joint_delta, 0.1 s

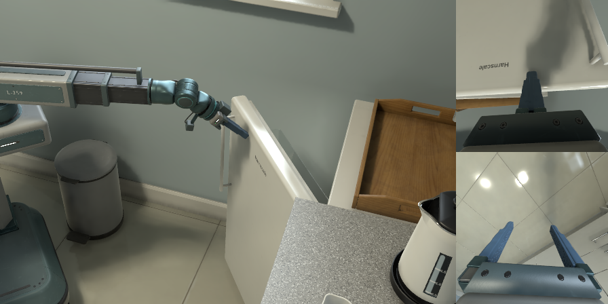R joints -14 155 191 0 -90 14, 775 5 745, 0 0 -100, 0 100 0, 80. L joints 60 72 95 -14 -45 21, 388 826 820, 21 70 -68, -96 27 -3, 0. Torso joints 494. Camera 1568 128 1888, -67 37 -64, 46 89 3

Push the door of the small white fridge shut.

L527524523554514506501
